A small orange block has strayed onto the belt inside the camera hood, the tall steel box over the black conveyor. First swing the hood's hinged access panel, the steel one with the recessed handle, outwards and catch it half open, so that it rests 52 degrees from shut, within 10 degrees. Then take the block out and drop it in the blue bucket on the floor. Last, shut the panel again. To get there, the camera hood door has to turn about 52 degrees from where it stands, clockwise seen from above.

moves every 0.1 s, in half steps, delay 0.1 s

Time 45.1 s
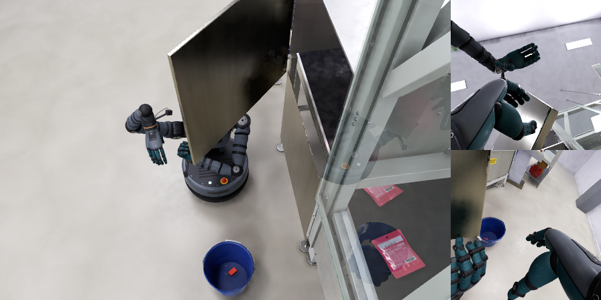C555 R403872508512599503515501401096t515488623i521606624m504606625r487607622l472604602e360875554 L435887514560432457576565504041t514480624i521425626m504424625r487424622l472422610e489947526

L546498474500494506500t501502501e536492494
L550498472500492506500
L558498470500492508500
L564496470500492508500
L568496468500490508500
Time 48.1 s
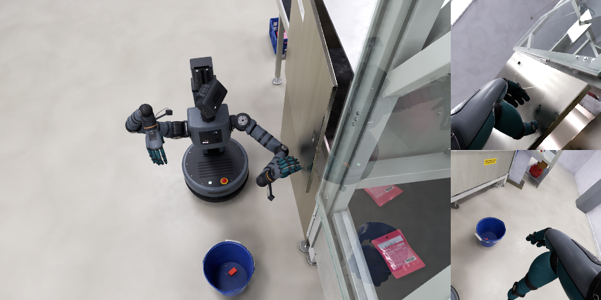C555 R404871508512599503515501401096t515488623i521606624m504606625r487607622l472604602e360875554 L564884489595472513524594525042t515482625i521425626m504424625r487424622l472422610e551937548

L540498508496494504500
L534496508498496504500
L528496508498496502500
L522498506498496502500
L516500504498496502500e502492500
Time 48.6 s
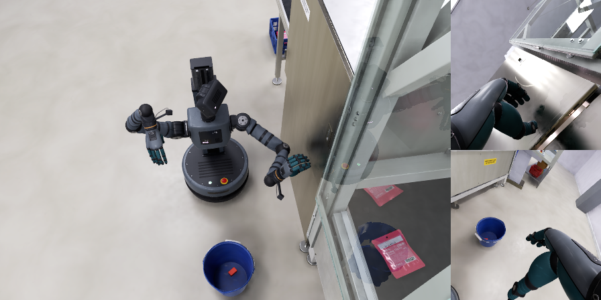C555 R404871508512599503515501401096t515488623i521606624m504606625r487607622l472604602e360875554 L573883491595476519520595523042t515482625i521425626m504424625r487424622l472422610e552936549

L514498506
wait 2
Lt502500500
L514498508
Lt502501500
L510498506
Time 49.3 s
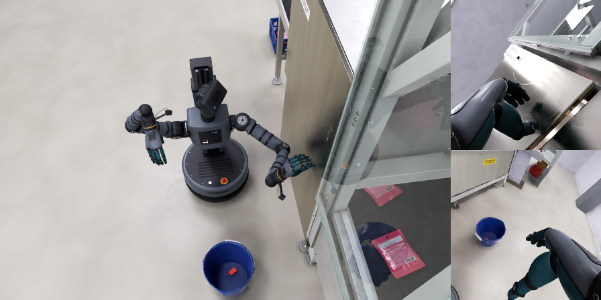C555 R403872508512599503515502401096t515488623i521606624m504606625r487607622l472604602e360875554 L574883491595477520518596523041t514481624i521425626m504424625r487424622l472422610e553935549

L496498504
L474498502t502501501
L442498496
R498500502 L420498492t499500500
R498500502 L428498492
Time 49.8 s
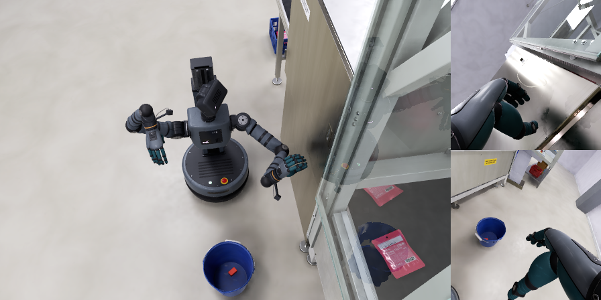C555 R404871508512599503515502401096t515488623i521606624m504606625r487607622l472604602e360875554 L566883490595477521518596523043t516482625i521425626m504424625r487424622l472422610e551936547

L450498496
L476498500
L496498502
hold
L502500502
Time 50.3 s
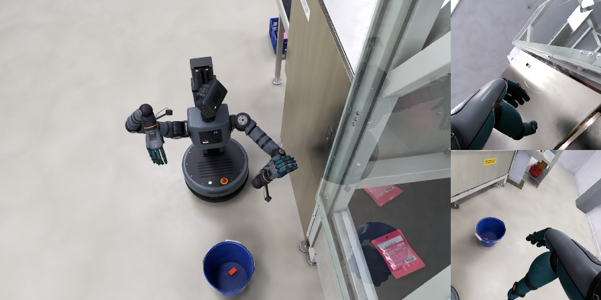C555 R404871508512599503515501401096t515488623i521606624m504606625r487607622l472604602e360875554 L557883489595477521519596523042t515482624i521425626m504424625r487424622l472422610e546938542

hold
hold
hold
R498500502
hold
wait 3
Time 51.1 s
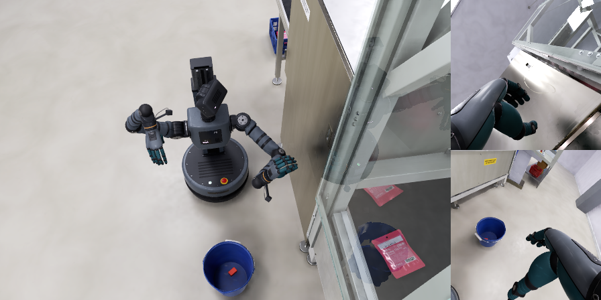C555 R403872508512599503515502401096t515488623i521606624m504606625r487607622l472604602e360876554 L557883489595477521519596523042t515482624i521425626m504424625r487424622l472422610e546938542

hold
hold
hold
hold
hold
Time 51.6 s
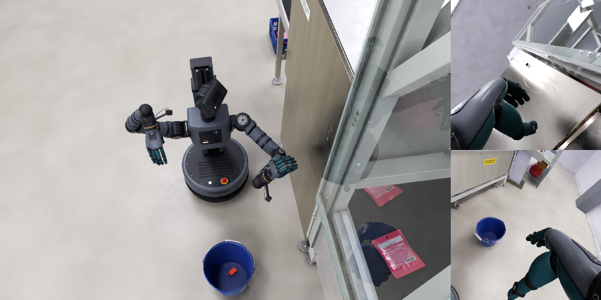C555 R403872508512599503515502401096t515488623i521606624m504606625r487607622l472604602e360876554 L557883489595477521519596523042t515482624i521425626m504424625r487424622l472422610e546938542

done
